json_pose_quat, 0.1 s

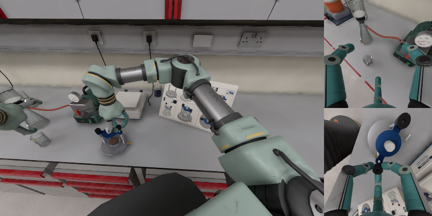R 488 19 157, 0 -1 -100, 89 -46 1, 20, tips 0 -19 146, 16 9 145, -15 9 145. L 626 355 240, 79 19 -58, 48 -78 41, 120, tips 0 68 147, 59 -34 147, -59 -34 147. Base. Head -24 40. Camera 105 -32 552, 70 -31 -64, -41 -91 0
{"right": {"position": [0.488, 0.019, 0.157], "rotation": [0.004, 0.856, 0.518, 0.000], "gripper": 0.020, "thumb": [0.000, -0.019, 0.146], "index": [0.016, 0.009, 0.145], "middle": [-0.015, 0.009, 0.145]}, "left": {"position": [0.626, 0.355, 0.240], "rotation": [0.067, 0.825, 0.328, 0.455], "gripper": 0.120, "thumb": [0.000, 0.068, 0.147], "index": [0.059, -0.034, 0.147], "middle": [-0.059, -0.034, 0.147]}, "base": [0.000, 0.000, 0.000], "head": [-0.419, 0.697]}

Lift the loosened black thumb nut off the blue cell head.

{"right": {"position": [0.470, -0.015, 0.164], "rotation": [-0.002, 0.942, 0.336, 0.000], "gripper": 0.005, "thumb": [0.000, -0.012, 0.143], "index": [0.008, 0.003, 0.141], "middle": [-0.008, 0.004, 0.142]}, "left": {"gripper": 0.103, "thumb": [0.000, 0.063, 0.147], "index": [0.049, -0.029, 0.147], "middle": [-0.049, -0.028, 0.147]}}
